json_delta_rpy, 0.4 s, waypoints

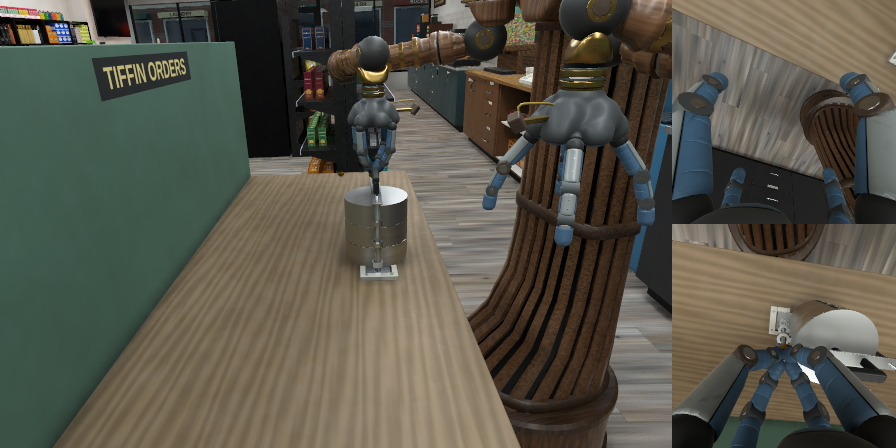R 510 -22 220, 1 0 -100, 79 61 1, 6, tips 0 -14 180, 11 -2 179, 1 12 179, -11 1 179. L 377 539 278, 0 0 -100, 79 -61 0, 195, tips 0 110 179, 110 0 179, 0 -110 179, -110 0 179. Base. Camera 863 1109 537, -19 -91 -38, -97 23 -5

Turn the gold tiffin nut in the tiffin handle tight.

{"right": {"position": {"x": 0.0, "y": -0.5, "z": -9.5}, "rotation": {"roll": -0.3, "pitch": 0.1, "yaw": -44.4}, "grip": 0.02, "thumb": {"thumb_x": 0.0, "thumb_y": 1.8, "thumb_z": -1.1}, "index": {"index_x": 0.9, "index_y": 2.8, "index_z": 0.8}, "middle": {"middle_x": -1.5, "middle_y": 0.1, "middle_z": 0.1}, "ring": {"ring_x": -1.2, "ring_y": -0.9, "ring_z": 1.1}}, "left": {"position": {"x": 0.6, "y": 0.1, "z": 0.0}, "rotation": {"roll": 0.0, "pitch": 0.1, "yaw": 0.0}}, "base": {"forward": -0.1, "left": 0.0, "turn_left": 0.0}}
